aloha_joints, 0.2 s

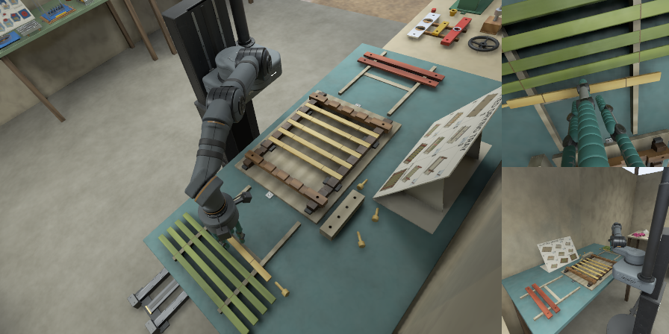R joints 11 47 69 41 -24 82 -22, 482 -467 28, 0 0 -100, -87 -50 0, 42. Torso joints 759. Base. Camera 898 -584 869, -53 33 -78, 70 69 -18
[0.193, 0.828, 1.203, 0.724, -0.411, 1.435, -0.384, 0.33, 0.759, 0.000, 0.000, 0.000]

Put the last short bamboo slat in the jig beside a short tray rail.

[0.188, 0.832, 1.211, 0.720, -0.410, 1.431, -0.355, 0.33, 0.758, 0.000, 0.000, 0.000]
